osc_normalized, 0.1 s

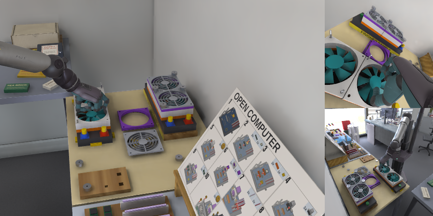R 515 161 73, 2 6 -100, 97 -26 0, 27, tips 16 17 107, 16 76 108, 6 44 69, -10 41 61, -22 40 55. Base. Camera 245 -1001 848, 36 76 -54, 91 -41 2

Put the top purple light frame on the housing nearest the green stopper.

[0.039, -0.004, 0.067, -0.022, 0.012, -0.001, 0.42, 0.000, 0.000, 0.000, 0.000, 0.000, 0.000, 0.000, 0.000, 0.007, 0.000, -0.003, 0.007, 0.000, 0.000, 0.000, 0.000, 0.000, 0.000]
